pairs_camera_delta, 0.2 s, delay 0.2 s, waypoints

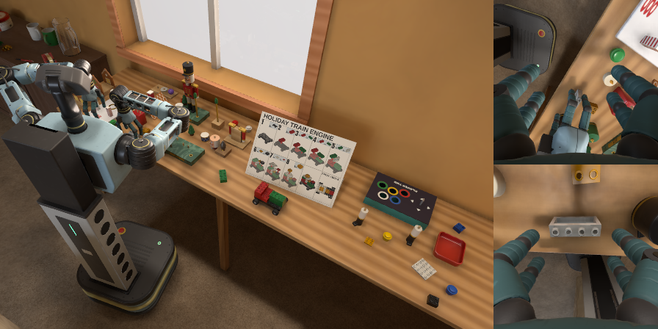R -574 -161 1652, -2 69 73, 88 36 -32, 79, tips 18 -48 131, 19 48 131, -19 48 131, -19 -48 131. L -713 -254 1583, -3 68 73, 4 -73 69, 78, tips 18 47 131, 19 -48 131, -19 -47 131, -19 47 131. Base. Camera 1163, 3 -69 -73

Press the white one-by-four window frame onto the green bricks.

R: position x=-2 y=+16 z=+15 rotation rx=+0.0 ry=+0.1 rz=+0.3 grip=+1 thumb thumb_x=+0 thumb_y=+0 thumb_z=+0 index index_x=+0 index_y=+0 index_z=+0 middle middle_x=+0 middle_y=-1 middle_z=+0 ring ring_x=+0 ring_y=+1 ring_z=+0 | L: position x=+0 y=+1 z=+0 grip=-1 thumb thumb_x=+0 thumb_y=+1 thumb_z=+0 index index_x=+0 index_y=+0 index_z=+0 middle middle_x=+0 middle_y=+0 middle_z=+0 ring ring_x=+0 ring_y=+0 ring_z=+0 | base forward=+0 left=+0 turn_left=+0.0
